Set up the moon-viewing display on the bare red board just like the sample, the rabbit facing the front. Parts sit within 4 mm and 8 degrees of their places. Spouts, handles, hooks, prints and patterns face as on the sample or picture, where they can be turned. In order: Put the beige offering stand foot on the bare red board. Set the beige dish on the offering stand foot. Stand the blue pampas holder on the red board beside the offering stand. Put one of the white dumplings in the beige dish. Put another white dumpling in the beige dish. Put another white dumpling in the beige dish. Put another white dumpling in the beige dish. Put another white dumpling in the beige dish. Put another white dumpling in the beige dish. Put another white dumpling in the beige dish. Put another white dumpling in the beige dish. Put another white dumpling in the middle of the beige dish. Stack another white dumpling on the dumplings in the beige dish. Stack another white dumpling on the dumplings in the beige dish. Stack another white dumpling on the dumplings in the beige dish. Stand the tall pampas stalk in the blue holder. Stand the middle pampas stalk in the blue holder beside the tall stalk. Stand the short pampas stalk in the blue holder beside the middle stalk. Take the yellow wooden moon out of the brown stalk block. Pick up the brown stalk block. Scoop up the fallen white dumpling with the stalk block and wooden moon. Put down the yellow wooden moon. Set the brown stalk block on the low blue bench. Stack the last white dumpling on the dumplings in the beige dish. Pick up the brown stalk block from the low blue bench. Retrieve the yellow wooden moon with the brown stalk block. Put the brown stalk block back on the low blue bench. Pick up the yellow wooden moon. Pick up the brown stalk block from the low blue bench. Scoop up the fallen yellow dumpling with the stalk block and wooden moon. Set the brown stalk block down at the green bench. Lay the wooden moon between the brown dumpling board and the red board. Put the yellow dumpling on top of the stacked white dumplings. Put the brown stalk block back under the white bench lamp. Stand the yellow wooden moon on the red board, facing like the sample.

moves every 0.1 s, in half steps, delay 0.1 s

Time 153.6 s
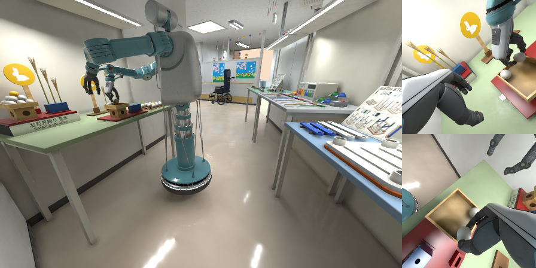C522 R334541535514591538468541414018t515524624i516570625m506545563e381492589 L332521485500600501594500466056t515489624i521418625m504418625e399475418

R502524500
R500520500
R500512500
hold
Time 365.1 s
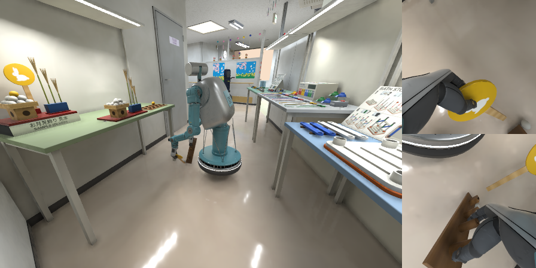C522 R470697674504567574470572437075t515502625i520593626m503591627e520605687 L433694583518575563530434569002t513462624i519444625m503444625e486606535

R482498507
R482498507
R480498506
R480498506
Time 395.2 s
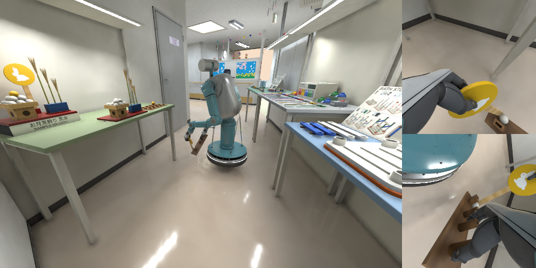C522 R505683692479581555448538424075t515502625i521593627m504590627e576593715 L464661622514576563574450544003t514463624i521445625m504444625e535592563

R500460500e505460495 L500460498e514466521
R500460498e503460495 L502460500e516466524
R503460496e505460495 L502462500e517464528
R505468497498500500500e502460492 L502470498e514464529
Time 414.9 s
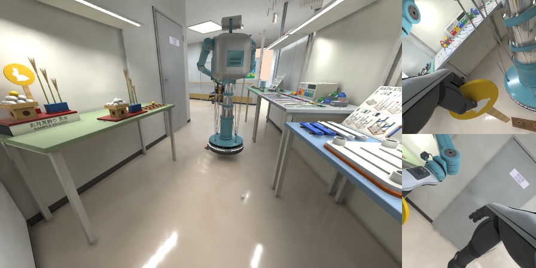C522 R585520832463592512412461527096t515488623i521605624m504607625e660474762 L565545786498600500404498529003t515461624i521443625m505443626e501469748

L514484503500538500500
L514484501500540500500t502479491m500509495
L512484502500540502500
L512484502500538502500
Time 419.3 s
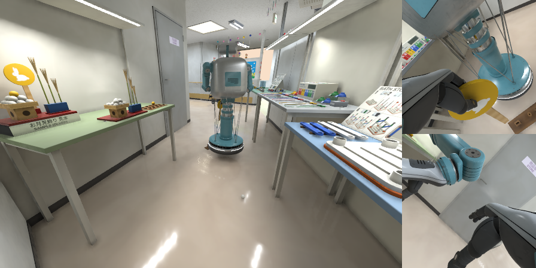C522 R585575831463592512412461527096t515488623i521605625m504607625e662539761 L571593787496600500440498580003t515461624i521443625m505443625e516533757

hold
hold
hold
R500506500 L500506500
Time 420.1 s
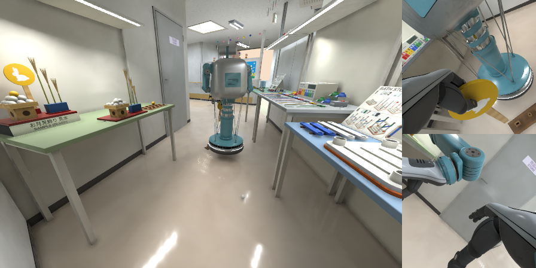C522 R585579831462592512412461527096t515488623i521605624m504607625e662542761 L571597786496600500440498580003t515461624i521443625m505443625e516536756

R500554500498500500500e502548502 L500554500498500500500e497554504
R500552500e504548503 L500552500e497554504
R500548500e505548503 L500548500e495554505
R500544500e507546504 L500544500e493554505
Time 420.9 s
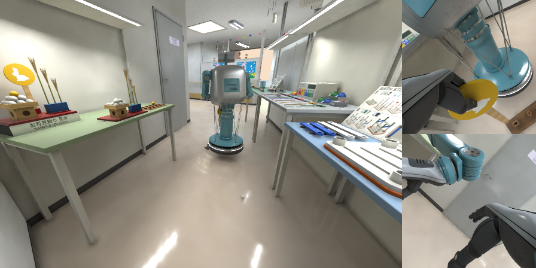C522 R585600831463592511412461528096t515488623i521605624m504607625e664561763 L571617786497600499440499580003t515461624i521443625m505443625e514559758

R500544500e507546504 L500544500e493552507
R500542500e507544504 L500542500e493552507
R500542500e509544504 L500540500e493550507
R500542500e509542504 L500542500e493550507
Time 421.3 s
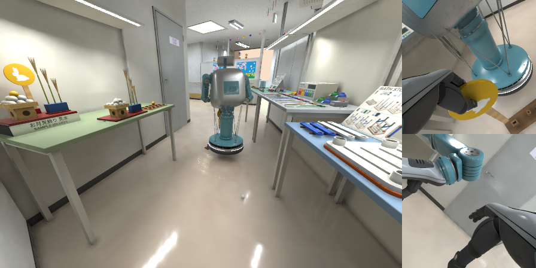C522 R585609831463592511412461528096t515488623i521605624m504607625e665571764 L571626786497600499440499580003t515461624i521443625m505443625e512570759

R500542500e507542504 L500542500e493550507
R500540500e507542504 L500540500e493550507
R500540500e509542506 L500538500e493550507
R500540500e511542506 L500538500e492550509
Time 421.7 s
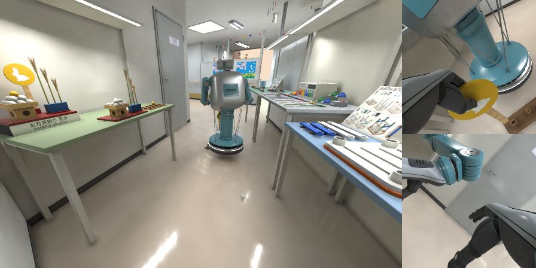C522 R585617831463592511412461528096t515488623i521605624m504607625e667580765 L571635786497600499440499580003t515461624i521443625m505443625e510581761

R500540500e511542506 L500540500t501480492m500510495e492550509
R500540500e511540506 L500540500e492550509
R500536500e511538506 L500538500e492548509
R500530500e513536509 L500532502e490546510
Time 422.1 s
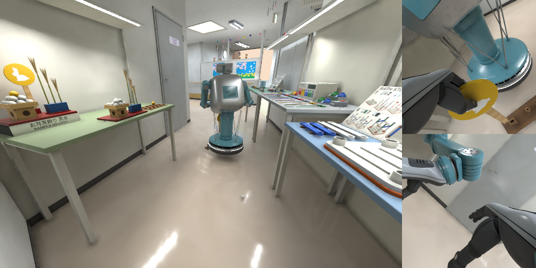C522 R585626831463592511412461528096t515488623i521605625m504607625e669589766 L571644786496600499440499580003t515462624i521443625m505443625e509592762

R500520502502500500500e513530509 L500522502502500500500e490540510
R500510502e511514506 L500512502e493522507
Re505502503 Le497504504
hold
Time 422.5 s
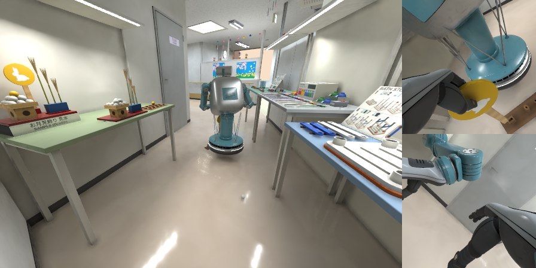C522 R585629832463592512412461527096t515488623i521605624m504607625e672595768 L570647787496600500440498580003t515462624i521443625m505443625e507599764

L500502498
hold
hold
hold
hold
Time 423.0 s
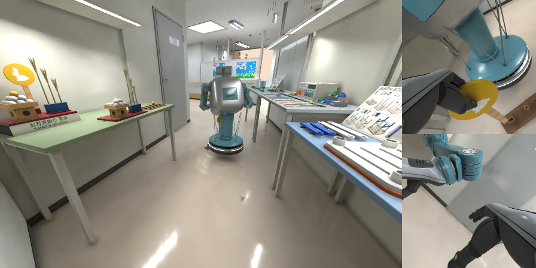C522 R585629832463592512412461527096t515488623i521605624m504607625e672594768 L571647787496600500440498580003t515462624i521443625m505443625e507599764

hold
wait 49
L500512500e495496507
L498528500498502500500e493492513
L498546502496502499500e500496508
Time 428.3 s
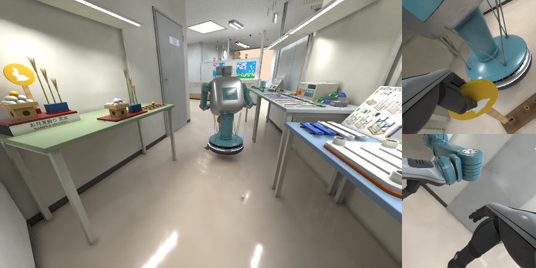C522 R585630832463592512412461527096t515488623i521605625m504607625e672594768 L571648787496600500440498580003t515462624i521443625m505443625e506599765

L498558502496502497500e512500502
L498566500495502497500e518502500
L498566500496504497500e524502501
L498564500496504499500
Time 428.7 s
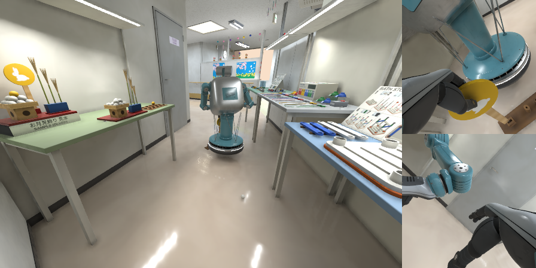C522 R585629832463592512412461527096t515488623i521605625m504607625e672594768 L570660787498600497441501581003t515462624i521443625m505443625e508598766

L498560500496502499500
L500548502
L500534502
L500524500
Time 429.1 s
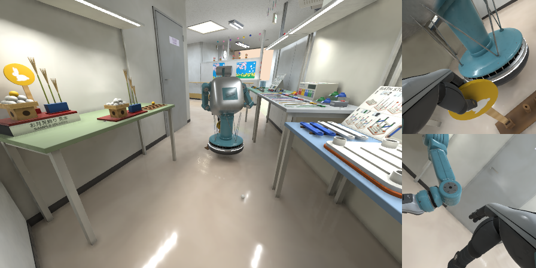C522 R585630832463592512412461527096t515488623i521605625m504607625e672594768 L570673786498600494443504582003t515462624i521443625m505443625e514598766

L500518500
L500510500
hold
hold
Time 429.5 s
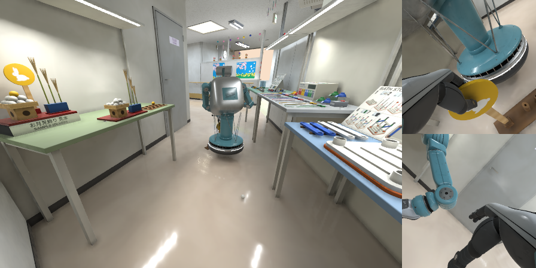C522 R585630832463592512412461527096t515488623i521605624m504607625e672594768 L570677786498600494443504582003t515462624i521443625m505443625e517598767

hold
hold
hold
hold
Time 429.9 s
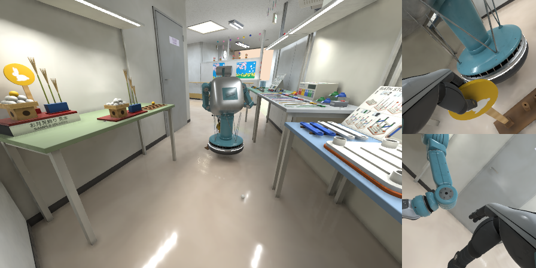C522 R585630832463592512412461527096t515488623i521605624m504607625e672594768 L570677787498600494443504582003t515462624i521443625m505443625e517598767

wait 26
L500502500
L502504500
L502506500e498496510
L500506500e496494511
L498506500e498494510
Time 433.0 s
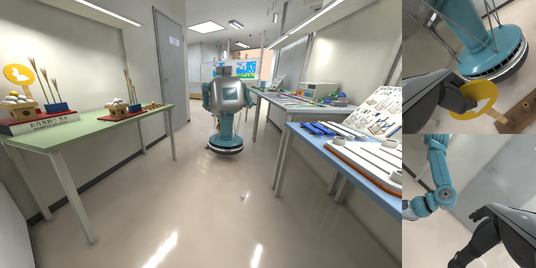C522 R585630832463592512412461527096t515488623i521605624m504607625e672594768 L570678787498600494443504582003t515462624i521443625m505443625e517598768

L500504500e501496506
L500506500e501496506
Le501496506
L498506500
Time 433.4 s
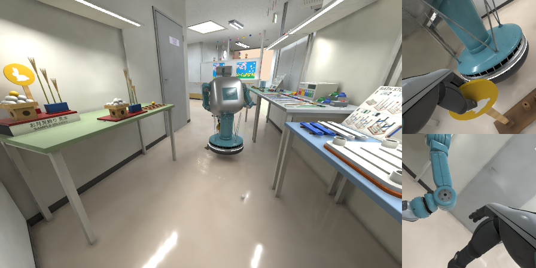C522 R585630832463592512412461527096t515488623i521605625m504607625e672594768 L570678787498600494443504582003t515461624i521443625m505443625e517597769

hold
hold
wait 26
L498504500
L498500498
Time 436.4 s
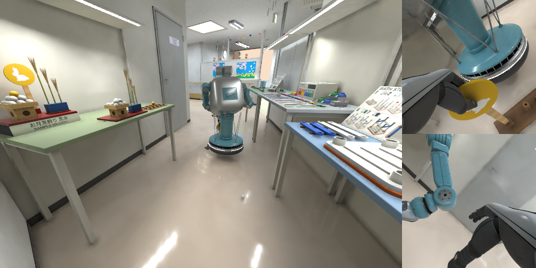C522 R585629832463592512412461527096t515488623i521605624m504607625e672594768 L570678787498600494443504582003t515461624i521443625m505443625e517596770

L498498498
L498498498
L498498498
hold
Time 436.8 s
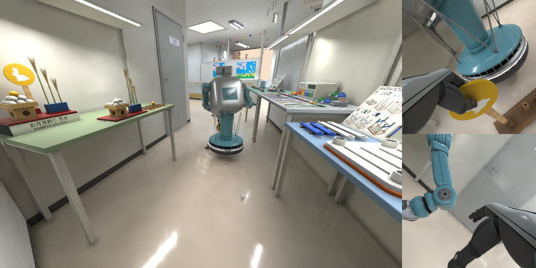C522 R585629832463592512412461527096t515488623i521605625m504607625e672594768 L570678786498600494443504582003t515462624i521443625m505443625e516596769

hold
hold
hold
hold
hold
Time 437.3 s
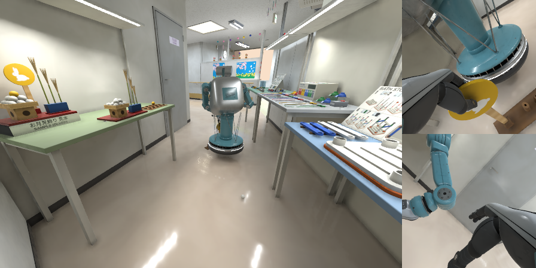C522 R585629832463592512412461527096t515488623i521605625m504607625e672594768 L570678786498600494443504582003t515462624i521443625m505443625e515597769

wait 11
Lt500481493i500512496m499509496
hold
hold
Lt501480492i499510496m501508496
hold
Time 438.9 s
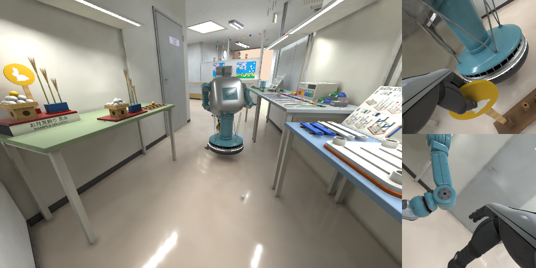C522 R585630832463592512412461527096t515488623i521605625m504607625e672594768 L570678786498600494443504582003t515462624i522444625m503443625e515597769

hold
hold
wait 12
L498500500
L496500499
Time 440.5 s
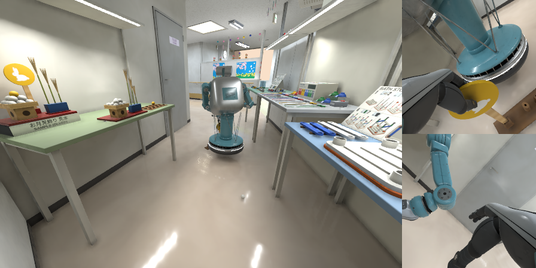C522 R585630832463592512412461527096t515488623i521605625m504607625e672594768 L570678786498600494443504582003t515462624i523444625m504443625e515597769

L496502499
L498504500
L500504500
L500506500
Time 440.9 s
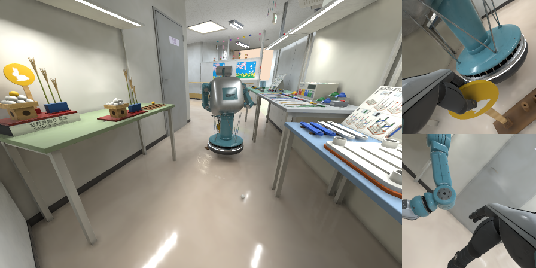C522 R585629832463592512412461527096t515488623i521605625m504607625e672594768 L569678786498600494443504582003t515462624i523444625m504443625e515597769

hold
L498508500
hold
Lt502480492i498511496
hold
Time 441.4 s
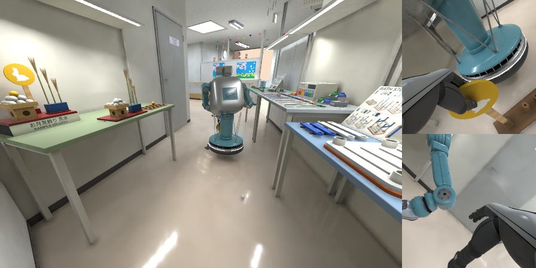C522 R585630832463592512412461527096t515488623i521605624m504607625e672594768 L570678786499600494443504582003t515462624i523444625m504443625e515597769

hold
hold
hold
hold
hold
hold
R500500500
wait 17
L498506500t503480492i498512495
L498504500
L498500500
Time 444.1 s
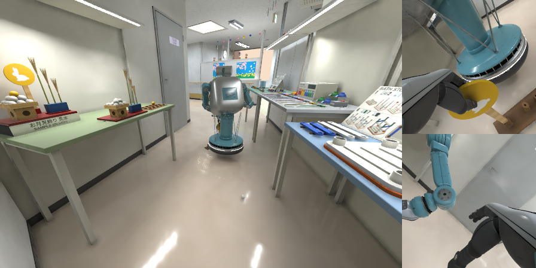C522 R585629831463592512412461527096t515488623i521605624m504607625e672594768 L570678786499600494443504582003t515462624i521444625m504443625e515597769

L498498500
L498498500
hold
hold
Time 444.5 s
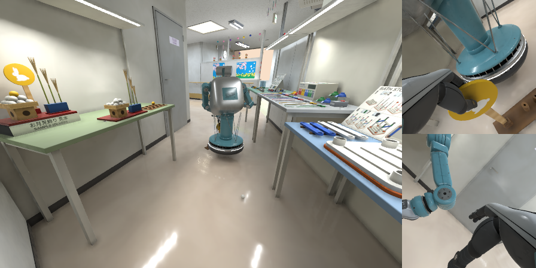C522 R585629832463592512412461527096t515488623i521605624m504607625e672594768 L569678786498600494443504582003t515462624i520443625m504443625e515597769

hold
hold
hold
hold
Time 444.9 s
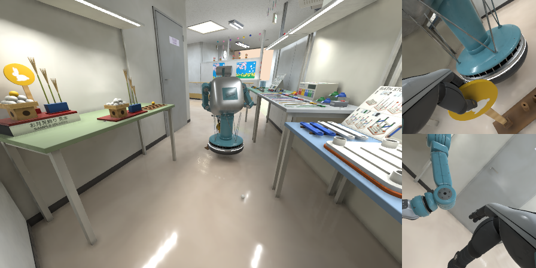C522 R585629832463592512412461527096t515488623i521605624m504607625e672594768 L569678786498600494443504582003t515462624i520443625m504443625e515597769

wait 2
L502500502
hold
L502502500
hold
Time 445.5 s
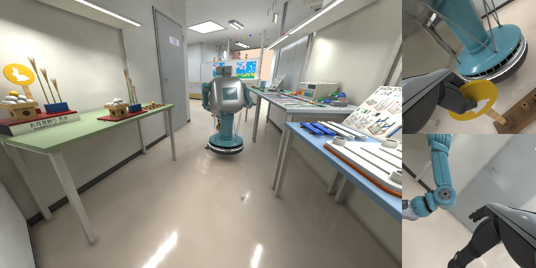C522 R585629832463592512412461527096t515488623i521605625m504607625e672594768 L569678786498600494443504582003t515462624i520443625m504443625e515597769

L500504500
hold
L500504500
hold
hold
Lt502480492i500513494m500508497
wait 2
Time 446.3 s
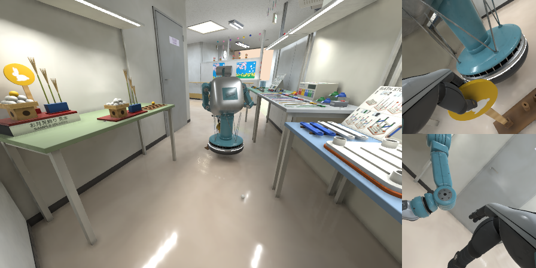C522 R585629831463592512412461527096t515488623i521605625m504607625e672594768 L570678786498600494443504582003t515462624i521443625m504443625e516597769

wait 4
L498502500
L498500500
L500498500
hold
L502498500
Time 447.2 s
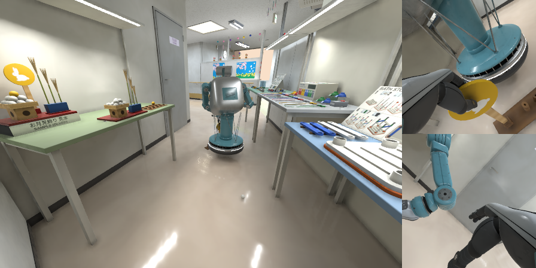C522 R585630832463592512412461527096t515488623i521605625m504607625e672594768 L570678786498600494443504582003t515462624i521444625m503443625e515597769

hold
hold
Lt501480492i499512495
hold
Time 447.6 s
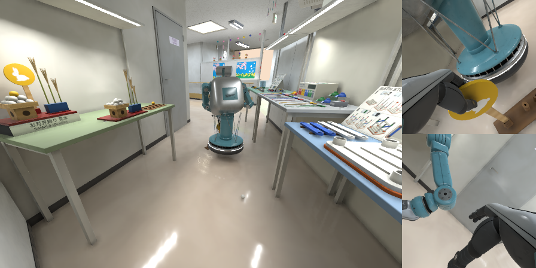C522 R585629832463592512412461527096t515488623i521605624m504607625e672594768 L570678786498600494443504582003t515462624i521444625m503443625e516597769

hold
hold
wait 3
L502500498
L502502498
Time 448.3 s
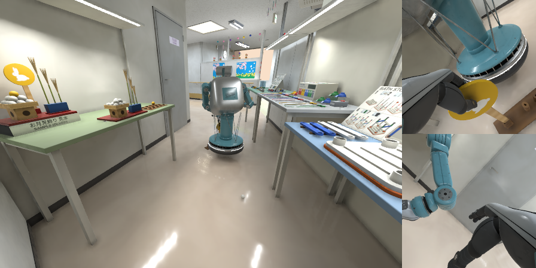C522 R585629832463592512412461527096t515488623i521605624m504607625e672594768 L570678786498600494443504582003t515462624i521443625m503443625e516597769

L500504498
hold
L500504500
hold
L500506500
hold
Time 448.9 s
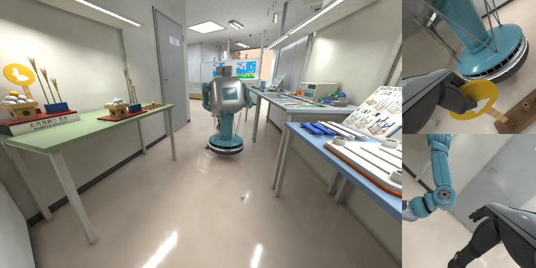C522 R585629831463592512412461527096t515488623i521605624m504607625e672594768 L570678786498600494443504582003t515462624i521444625m503443625e516596769

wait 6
L496502499
hold
L498500500
L498498500
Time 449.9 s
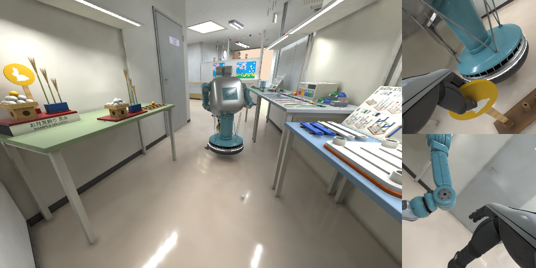C522 R585630832463592512412461527096t515488623i521605625m504607625e672594768 L570678786498600494443504582003t515462624i521443625m503443625e516597769

L498498500
L498498500
hold
L498500502
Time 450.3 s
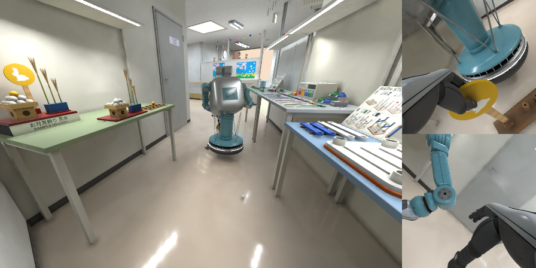C522 R585629832463592512412461527096t515488623i521605624m504607625e672594768 L570678786498600494443504582003t515462624i521443625m503443626e515597769

L498500502
hold
hold
hold
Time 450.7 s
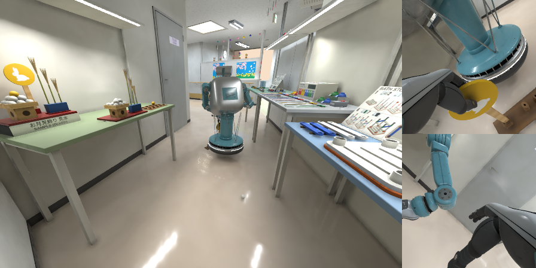C522 R585629832463592512412461527096t515488623i521605624m504607625e672594768 L569678786498600494443504582003t515462624i521443625m503443626e515597769

hold
hold
Lt500481492m501509495
L502500498
hold
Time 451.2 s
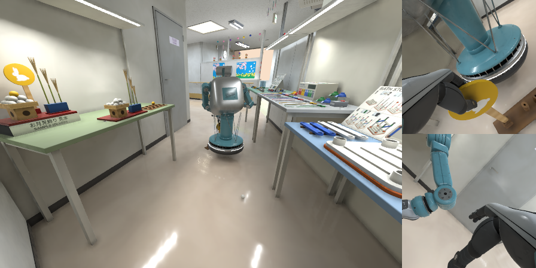C522 R585629832463592512412461527096t515488623i521605625m504607625e672594768 L569678786498600494443504582003t514462624i521444625m503444625e515597769

L502502498
hold
L500502500
L500502500
L500504500
hold
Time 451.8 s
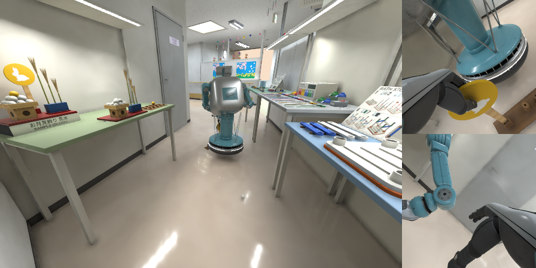C522 R585629832463592512412461527096t515488623i521605624m504607625e672594768 L570678786498600494443504582003t514462624i521444625m503444625e516597769

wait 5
L500502500
L500500500
L500498500
hold
L502498500
hold
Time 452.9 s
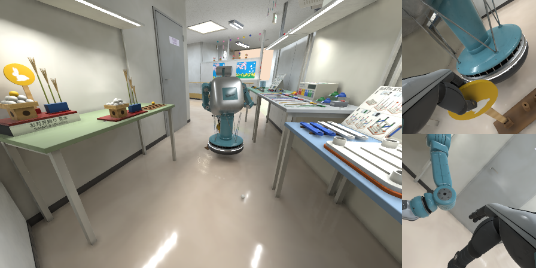C522 R585629832463592512412461527096t515488623i521605624m504607625e672594768 L570678786498600494443504582003t514462624i521444625m503444625e516597769

hold
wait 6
L502500498
hold
L502502498
